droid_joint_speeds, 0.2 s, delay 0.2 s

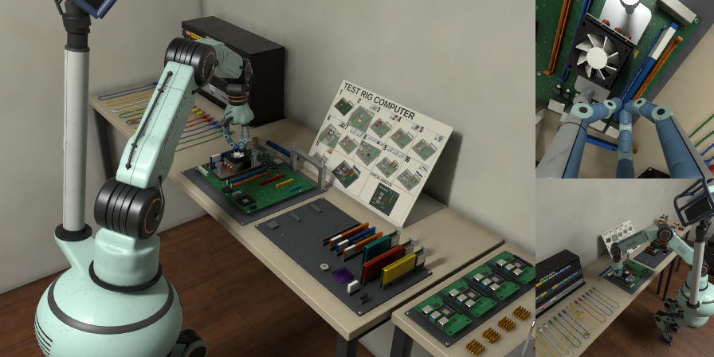R joints -35 34 76 -9 64 -50, 463 322 56, -2 -5 -100, 1 100 -5, 2, tips 0 -13 146, 6 4 145, -5 4 146. Torso joints 156. Base. Camera -385 -991 891, 50 69 -52, 81 -59 0

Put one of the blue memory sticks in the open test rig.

[-0.04, -0.08, 0.22, -0.14, -0.29, 0.14, 0.94, 0.000, 0.000, 0.000, 0.000, 0.000, 0.000, 0.000, 0.000, 0.000, 0.000, 0.000, 0.000, 0.00]
